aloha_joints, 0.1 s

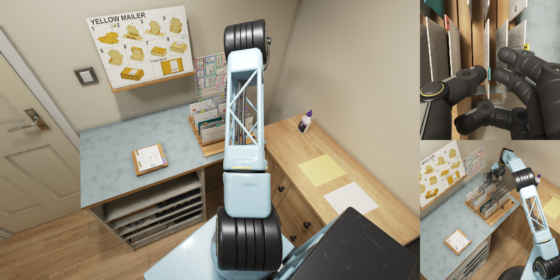R joints 40 56 -17 68 37 67 -48, 671 -563 175, 21 27 -94, 93 -36 10, 8, tips 0 -17 176, 30 19 178, 0 14 178, -30 -25 119. Torso joints 618. Camera 1 154 906, 51 -41 -76, -63 -78 0
[0.697, 0.981, -0.300, 1.183, 0.645, 1.172, -0.835, 0.05, 0.000, -0.017, 0.176, 0.030, 0.019, 0.178, 0.000, 0.014, 0.178, -0.030, -0.025, 0.119, 0.618]

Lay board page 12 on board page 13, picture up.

[0.694, 0.979, -0.300, 1.191, 0.645, 1.157, -0.837, 0.05, 0.000, -0.017, 0.176, 0.030, 0.018, 0.178, 0.000, 0.014, 0.178, -0.030, -0.025, 0.119, 0.618]
